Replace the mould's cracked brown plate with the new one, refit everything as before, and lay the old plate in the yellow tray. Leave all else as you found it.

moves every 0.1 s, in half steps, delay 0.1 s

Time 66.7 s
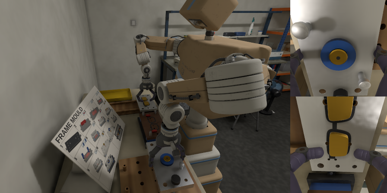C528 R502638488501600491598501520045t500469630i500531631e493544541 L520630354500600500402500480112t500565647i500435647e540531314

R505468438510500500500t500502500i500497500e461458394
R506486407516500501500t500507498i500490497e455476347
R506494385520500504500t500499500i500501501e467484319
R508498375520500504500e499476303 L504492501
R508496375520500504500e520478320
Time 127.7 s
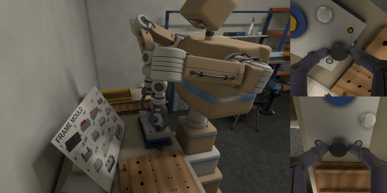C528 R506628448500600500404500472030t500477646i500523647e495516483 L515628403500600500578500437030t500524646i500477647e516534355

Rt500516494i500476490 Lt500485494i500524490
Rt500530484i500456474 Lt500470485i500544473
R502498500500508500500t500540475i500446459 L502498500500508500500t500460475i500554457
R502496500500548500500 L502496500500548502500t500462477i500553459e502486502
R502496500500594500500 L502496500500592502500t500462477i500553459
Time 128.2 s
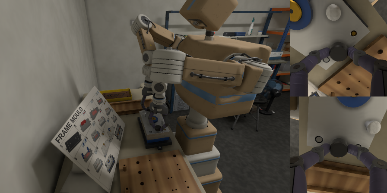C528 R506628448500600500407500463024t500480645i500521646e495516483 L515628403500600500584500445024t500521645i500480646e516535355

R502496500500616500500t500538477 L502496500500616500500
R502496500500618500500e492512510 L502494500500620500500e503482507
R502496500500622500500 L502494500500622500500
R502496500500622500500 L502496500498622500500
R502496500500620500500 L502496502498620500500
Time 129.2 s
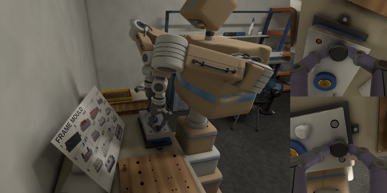C528 R506628447500600500513500599024t500480645i500521646e491524487 L515628403500600500412500453024t500520645i500480646e517527359

R502496502500618500500 L502494500500618500500
R503496503500618500500 L502496500500620502500
R503496503500622500500 L502496500500622500500
R504496501500620500500 L502494500500618500500e506482509
R504496501500622500500 L502494500500622500500
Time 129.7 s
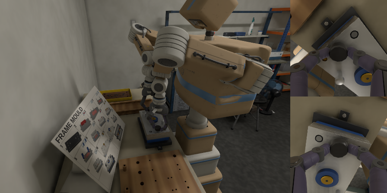C528 R505628447500600500594500535024t500480645i500521646e489527489 L515628403500600500418500557024t500520645i500480646e518523362

R504496501500620500500e497508503 L502496500500622500500
R504496501500620500500 L502496500500620500500
R504496501500618500500 L502494500502618500500
R504496501500620500500 L502494500502620500500e507484508
R504496501500620500500 L502496500500618500500
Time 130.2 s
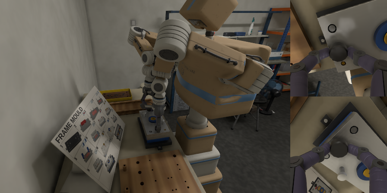C528 R505628448500600500573500432024t500480645i500521646e488531490 L515628403500600500514500599024t500520645i500480646e519519364

R504496501500620500500 L502494500500620500500
R502496500500618500500t500530484i500456473e497510503 L502494500500618500500t500470485i500545473e508484512
R502496500500622500500t500511496i500483494 L502496500500622500500t500489496i500518494
R502496500500606500500t500499500i500501500 L502496500500606500500t500501500i500499500
R502496500500526500500t500497500i500503500 L502496500500526500500t500503500i500497500
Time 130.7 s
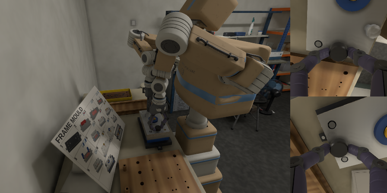C528 R506628448500600500474500403025t500480645i500521646e487534491 L515628403500600500594500534025t500521645i500479646e521515369

R502496500500436500500t500496500i500504500e502490498 L502496500500436500500t500504500i500496500
R502496500500388500500t500497500 L502496500500388500500
R502498498500380500500 L502498498500380500500e495510487
R502498498500378500500i500502500 L502498498500378500500i500498500
R504498499500380500500t500498500 L502498500500380502500t500501501i500498500
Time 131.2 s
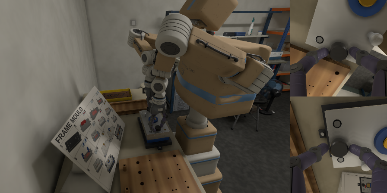C528 R505628448500600500518500402034t500475645i500526646e487533491 L515628403500600500570500572034t500526645i500475647e520516367

R502498500500380500500t500498501e505482495 L502498500500380502500t500502501i500498500
R502496500500380500500t500498501 L502498500500382500500
R502496500500380502500 L502498500500380500500
R502498500500378502500t500499500 L504498501500378500500e495514487
R502498500500378500500 L504498501500378502500
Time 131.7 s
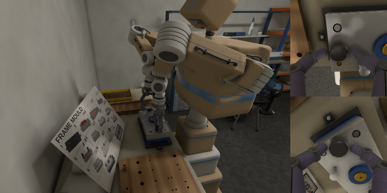C528 R506628448500600500596500471038t500473646i500527646e489529489 L515628403500600500469500595038t500527646i500473647e519521363

R504498501500380500500 L504498501500380500500
R502496500500378500500e508482493 L502498500500378500500
R502496500500378500500 L502496500500378500500
R502498500500382500500 L502496498500382502500e497512493
R504498501500380500500 L502498500500380500500
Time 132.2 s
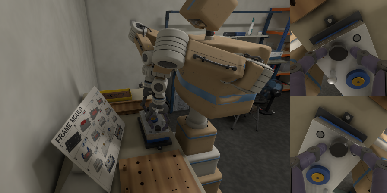C528 R505628448500600500569500572038t500472646i500527646e490525488 L515628403500600500401500515038t500527646i500473647e517525360

R502498500500382500500 L502498500500382500500
R502496500500378500500e508484493 L502498500500378500500e497514493
R502496500500380502500 L502498500500380500500
R502498500500378500500 L502498500500378500500
R502498500500380500500 L502498500500380500500
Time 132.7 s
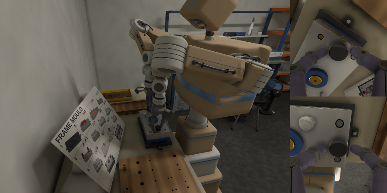C528 R506628448500600500467500595039t500472646i500527646e492521486 L515628403500600500441500419038t500527646i500473647e517528358

R502498500500378500500e508484493 L502498500500378500500e497514493
R502498500500382500500 L502498500500382500500
R502498500500380500500t500505500i500495500 L504498501500380500500t500495500i500505500
R502498500500380500500 L502498500500378500500
R502496500500386500500e509486494 L502498500500386500500t500495500i500505500e499512496
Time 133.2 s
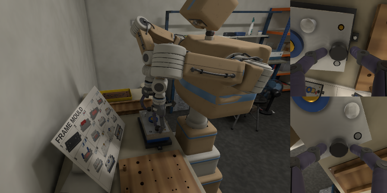C528 R506628447500600500401500515037t500473646i500527646e494518484 L515628403500600500544500410037t500527646i500473647e516533356

R502496500500430500500t500505500i500495500 L502496500500430500500t500495500i500505500
R502498502500474500500t500500501i500499500 L504496501500474500500t500500499i500505500
R502498502t500515495i500478492 Lt500492497i500513496
Rt500530485i500458476 Lt500476489i500535482
R502498500500508500500t500540475i500447460 L502498500500508500500t500462479i500550464
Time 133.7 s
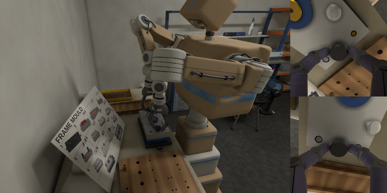C528 R505628448500600500408500462028t500477646i500522646e495516483 L515628403500600500585500447028t500523646i500478647e516534355

R502496500500548500500 L502498500500550502500t500460476i500553459
R502496500500592500500t500539476i500447460 L502496500500594502500
R502496500500616500500e490514510 L502496500500616500500
R502496500500622500500 L502496502500620500500
R502496500500620500500e492510510 L502496502500618500500e502480509
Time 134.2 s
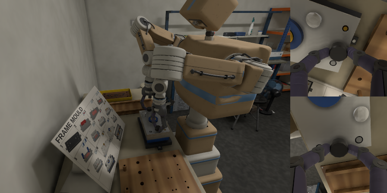C528 R506628448500600500401500516024t500480645i500521646e494519484 L515628402500600500543500410024t500520645i500480646e516533356

R502496500500620500500 L502496500500620500500
R502496500500622500500 L502496500500622500500
R502496500500618502500 L502496502500620500500
R502496502500620502500e494510509 L502496502500622500500e504482511
R502496502500622500500 L502496500500620502500
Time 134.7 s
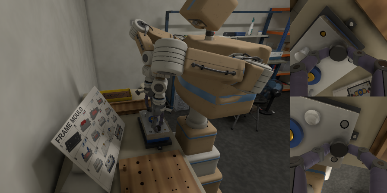C528 R506628447500600500469500595024t500480645i500521646e492522486 L515628403500600500440500420024t500520645i500480646e517529358

R502496502500620500500 L502496500500620502500
R502496502500620500500 L502496500500620500500
R502496502500620500500e494510509 L502496500500620500500e504482511
R502496502500620500500 L502496500500620500500
R503496503500618502500 L502496500500618502500
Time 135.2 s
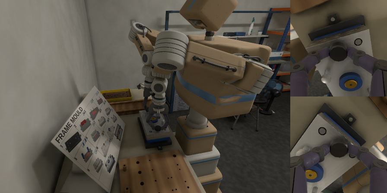C528 R506628447500600500571500570024t500480645i500521646e490526488 L515628403500600500402500518024t500520645i500479646e518524360

R503496503500620500500 L502496500500620502500
R503496503500620500500 L502496500500620500500e506482511
R503496503500620500500 L502496500500620500500
R504496501500622500500e497508503 L502496500500622500500
R504496501500620500500 L502496500500620500500
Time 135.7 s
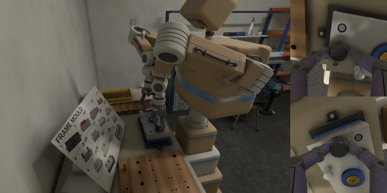C528 R505628447500600500598500480024t500480645i500521646e488530490 L515628403500600500460500592024t500520645i500479646e519520364

R504496501500622500500 L502496500500622500500
R504496501500620500500 L502496500500618500500
R504496501500620500500 L502496500500620500500e507484514
R504496501500620500500t500530484i500456474e497512503 L502496500502620500500t500470485i500544473
R504496501500620500500t500511496i500483494 L502496500502622500500t500489496i500517494
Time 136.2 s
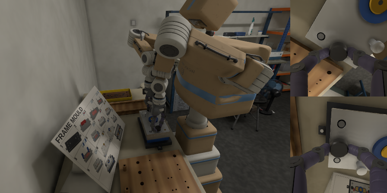C528 R505628448500600500517500401024t500480645i500521646e487534491 L515628403500600499571500571024t500520645i500480646e520517367

R502496500500606500500t500499500i500501500 L500496500500606500500t500501500i500499500
R502496500500522500500t500497500i500503500 L502496500500522500500t500503500i500497500
R502496500500436500500t500496500i500504500e502490498 L502496500500434500500t500504500i500496500
R502496498500390500500 L502498500500390500500
R502498498500382500500 L502498498500382500500e495512487
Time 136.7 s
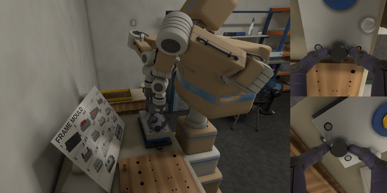C528 R505628448500600500475500403031t500476645i500524646e487535491 L515628403500600500593500536031t500524645i500476646e521515368

R502498500500380500500t500498500i500501500e505484495 L502498498500380500500i500498500
R502498500500378500500i500502500 L502498500500378500500t500501500i500498500
R502496500500380500500t500498500 L502498500500380500500t500502501
R502498500500378500500t500499501 L504498501500380500500
R502498500500378502500t500499501e506484493 L504498501500380500500i500499500e496514491
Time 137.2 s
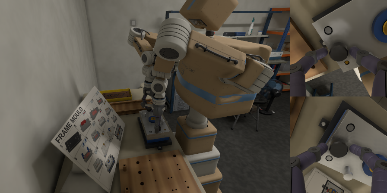C528 R505628448500600500574500433037t500473645i500527646e488531490 L515628403500600500512500599036t500526645i500473646e519519364

R504498501500380502500 L502498500500378502500
R504496501500378500500 L502498500498378502500
R504496501502378500500 L504498501500378500500
R502498500500382500500e508484493 L502496500500382500500e496514489
R502498500500380500500 L502496500500380500500
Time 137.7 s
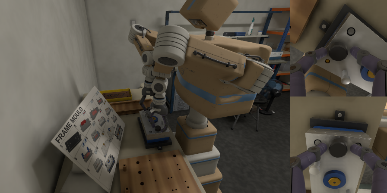C528 R506628448500600500593500536038t500472646i500527646e489528488 L515628403500600500417500556038t500528646i500473646e518523361

R502496500500382500500 L502498500500382500500
R502496500500380500500 L502498500500380500500e496516491
R502498500500380500500 L502498500500380500500
R502498500500380500500 L502498500500380500500
R502498500500380500500e508484493 L504498501500380500500e497516493
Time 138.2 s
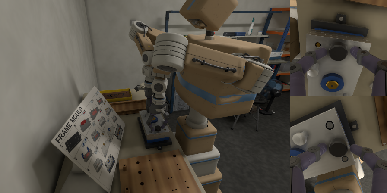C528 R506628448500600500511500599038t500472646i500527646e491524487 L515628403500600500413500451038t500528646i500473646e517527359

R502498500498382500500 L502498500500382500500
R502496500500382500500 L502498500500382500500
R502498500500378500500 L502498500500378500500
R502498500500378500500e510484492 L502498500500378500500e499512496
R502498500500382500500t500506500i500496501 L502496500500380500500t500495500i500505500
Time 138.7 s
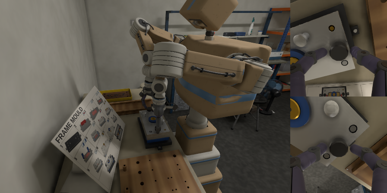C528 R506628448500600500416500555038t500472646i500527646e493520485 L515628403500600500503500400038t500528646i500473646e516532356

R502496500500378500500 L504496501500378500500
R502496500500388500500t500506500 L502498500500388500500t500495500
R502498500500428500500i500494500 L502498500500428500500t500495500i500505500
R502498500500472500500t500500499i500494500 L502498500t500499500i500505500
Rt500509497i500488496 Lt500493498i500511497
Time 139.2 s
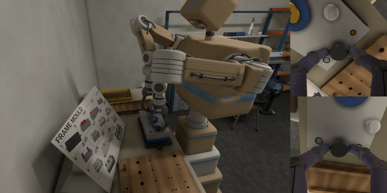C528 R506628447500600500406500466030t500477647i500524647e495517483 L515628402500600500582500443030t500523646i500477646e516535355

R502498502t500525489i500466483 Lt500477489i500533484
R502498502500508500500t500539478i500450465 L502498502500508500500t500463479i500549467
R502498502500550500500t500541474i500447459e497502505 L503498503500548500500t500460475i500552460e498490508
R502496502500594500500i500447459 L503496503500592502500t500460475i500552460
R502496502500616500500t500540475 L503496503500618500500t500461476
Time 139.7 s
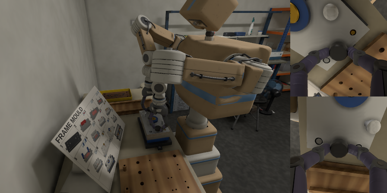C528 R506628447500600500403500474024t500480645i500521646e495517483 L515628402500600500577500436024t500520645i500479646e516534355

R502496502500620500500 L503496503500622500500
R502496502500620502500 L503496503500622500500e503484507
R502496502500622502500 L503496503498622500500
R502496502500622500500e492510510 L503496503498622500500
R503496503500620500500 L504496501500620500500
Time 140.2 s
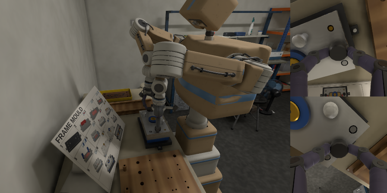C528 R506628447500600500432500573024t500480645i500521646e492521485 L514629403500600500479500402024t500520645i500479646e516531357

R503496503500620500500 L504496501500624500500e505480507
R503496503500618500500 L504496501500622500500
R503496503500620500500 L504496501498620500500
R503496503500620500500e494510507 L504496499500618500500
R506496501500618500500 L504496499500618500500
